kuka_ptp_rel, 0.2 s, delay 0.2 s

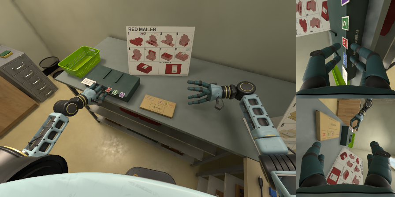R joints 30 30 -21 71 109 -84 -90, 520 -129 929, -1 96 -28, -8 27 96, 112, tips 18 -66 131, 19 66 131, -19 66 131, -19 -66 131. L joints -24 34 13 115 52 -33 -19, 501 347 871, 86 -21 -47, -45 11 -89, 22, tips 18 19 131, 19 -19 131, -19 -20 131, -19 19 131. Torso joints 705. Base. Head 10 54. Camera 124 13 1395, 57 10 -81, 18 -98 0

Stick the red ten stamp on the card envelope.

R: PTP_REL {A1 0.08, A2 -0.04, A3 -0.03, A4 -0.14, A5 -0.01, A6 -0.03, A7 -0.03}
L: PTP_REL {A1 0.29, A2 -0.06, A3 -0.18, A4 -0.16, A5 -0.17, A6 -0.08, A7 0.08}
